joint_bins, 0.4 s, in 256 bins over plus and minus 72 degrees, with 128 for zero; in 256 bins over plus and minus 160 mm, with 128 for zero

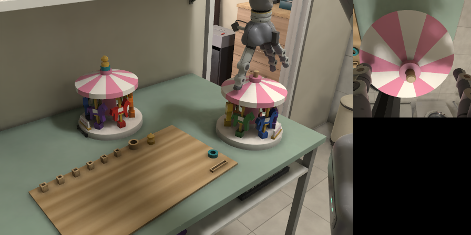R joints 22 34 -42 100 5 63 31, 372 -464 219, -4 -7 -100, -49 -86 8, 152, tips 0 -88 178, 30 121 160, 0 89 179, -30 116 164. Torso joints 830. Base. Camera 273 569 635, 29 -82 -50, -94 -34 1

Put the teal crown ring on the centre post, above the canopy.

127 127 127 128 127 129 128 231 128 137 127 128 129 127 128 119 127 128 131 126 128 128 128 128
